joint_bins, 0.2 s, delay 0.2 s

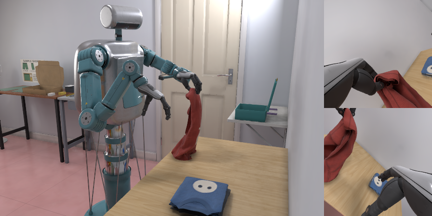R joints 19 26 -2 142 26 -114 24, 395 -262 270, 0 0 -100, 100 0 0, 96, tips 15 -12 123, 21 106 124, 4 106 125. L joints 65 23 -73 123 4 -81 67, 493 -19 332, 51 -19 -84, -79 29 -54, 0, tips 15 -42 123, 16 -58 125, 4 -56 124. Torso joints 361. Base. Camera 901 -1299 580, -40 88 -24, 91 42 0

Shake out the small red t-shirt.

128 128 128 128 128 128 128 255 128 128 128 128 128 128 128 128 128 122 128 127 110 114 148 133 0 128 128 128 128 128 128 128 128 128 128 128 128 128
